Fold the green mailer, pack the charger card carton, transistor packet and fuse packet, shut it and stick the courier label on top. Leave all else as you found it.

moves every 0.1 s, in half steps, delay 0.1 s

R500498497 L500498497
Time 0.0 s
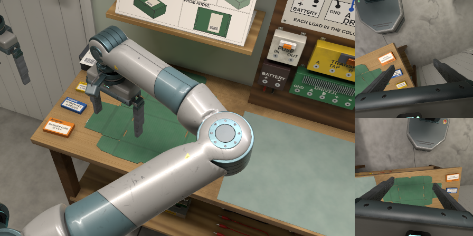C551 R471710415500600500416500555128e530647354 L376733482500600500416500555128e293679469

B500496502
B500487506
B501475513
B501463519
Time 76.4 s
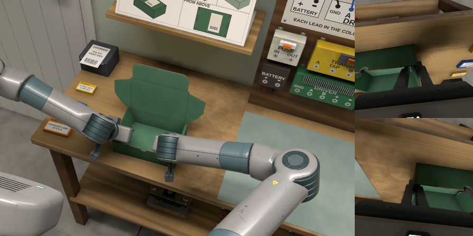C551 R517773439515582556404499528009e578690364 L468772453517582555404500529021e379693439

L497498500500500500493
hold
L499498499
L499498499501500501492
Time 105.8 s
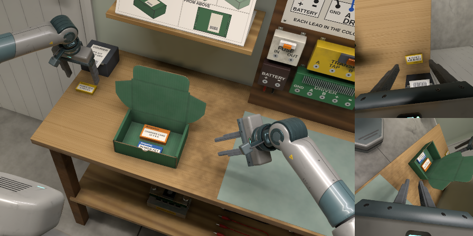C551 R544735415453579540475445580030e605692309 L427760506506598519405500530099e360688435

hold
hold
L500514503e513502504
L500534506
L500558508500502500500
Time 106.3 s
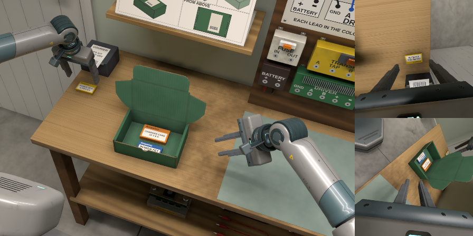C551 R544735415453579540475445580030e605692309 L427761506506598520405500530099e360688435

L502572510
L500568508
L502556507
L500536506
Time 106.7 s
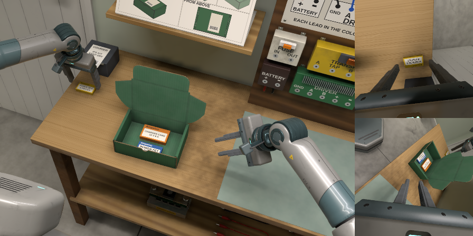C551 R544735415453579539475445580030e605692309 L427772508506598519405500531099e363693436

L500524503
hold
hold
hold
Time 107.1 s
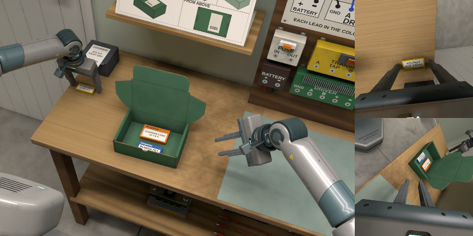C551 R544735415453579540475445580030e605692309 L428776509506598520405500531099e363695436

L499498499500500500495
hold
L499498499500500500495
hold
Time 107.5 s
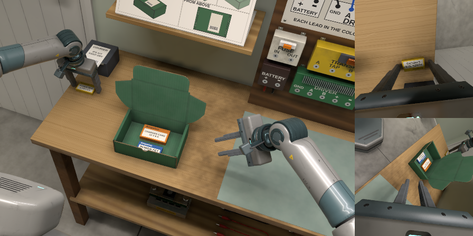C551 R544735415453579540475445580030e605692309 L428776509506598520405500531089e363695436

L499498499500500500495
hold
L499498499500500500495
hold
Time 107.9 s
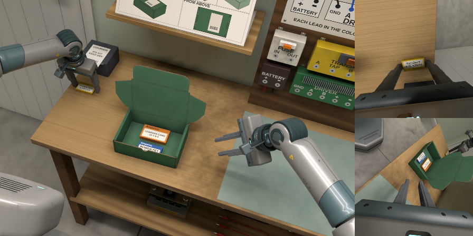C551 R544735415453579540475445580030e605692309 L428776509506598520405500531079e363695436

L498498496500500500495
hold
L499498499500500500495
L499498499
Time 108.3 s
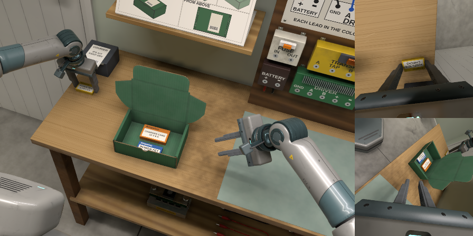C551 R544735415453579539475445580030e605692309 L428776509506598520405500531070e363695436

L499498499501500499495
hold
L499498499500500500495
L499498499500500500500
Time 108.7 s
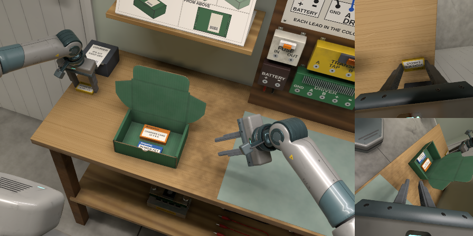C551 R544735415453579539475445580030e605692309 L428776509506598520405500531069e363695436

hold
hold
L499480499
L498460496
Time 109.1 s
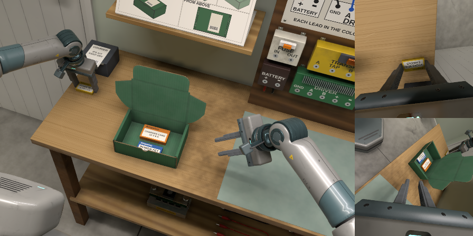C551 R544735415453579539475445580030e605692309 L428776509506598520405500531069e363695436

L505436483
L512422463
L523430429
L535446399
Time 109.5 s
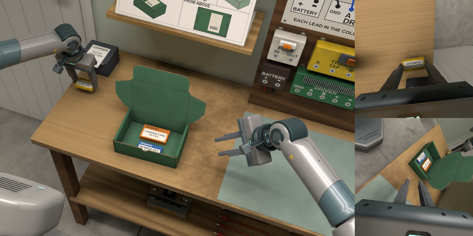C551 R544735415453579539475445580030e605692309 L429765504506598520405500531069e360689435

L542464376
L546474366
L551480363e497476497
L558482367
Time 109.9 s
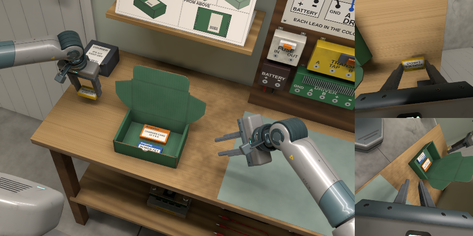C551 R544735415453579539475445580030e605692309 L437760485506598521405499531069e356685434

L573480375
L586480384
L601476397
L610476408
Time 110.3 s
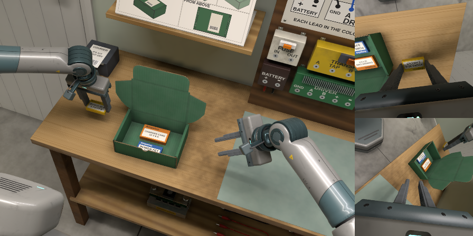C551 R544735415453579539475445580030e605692309 L449757467506598520405500531069e362681435

L619474419e610476516
L624474429
L630472448
L636472466
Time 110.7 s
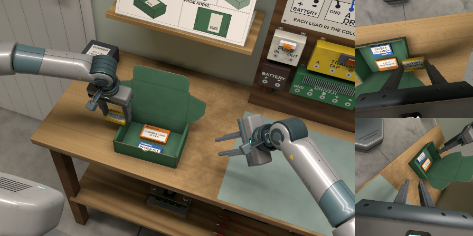C551 R544735415453579539475445580030e605692309 L469754455506598520405499531069e380678438

L639474486
L636482499
L611502503
L580522504
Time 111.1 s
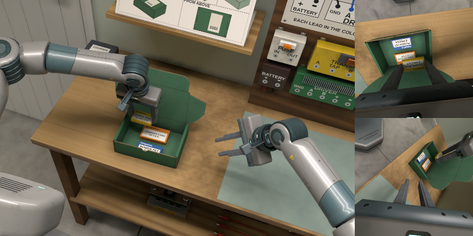C551 R544735415453579539475445580030e605692309 L490751454505598519405499531069e401677437

L544524502
hold
L504506501
hold
